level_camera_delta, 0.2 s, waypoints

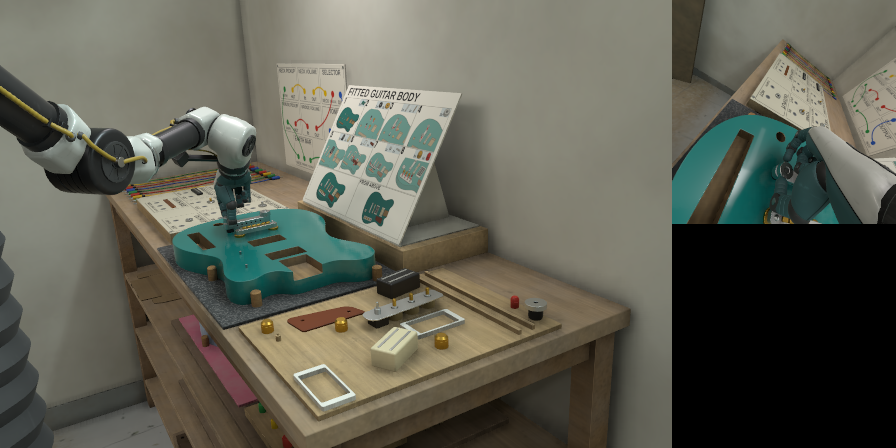R -251 365 1223, 0 100 1, -31 -1 95, 13, tips 17 28 107, 19 67 108, 7 45 69, -10 42 62, -22 41 56. Base. Camera 1272, -2 30 95, 100 7 0

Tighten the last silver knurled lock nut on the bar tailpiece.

R501500500500500500496t487503500i511496500m500500500r500500500l500500500 B500500500
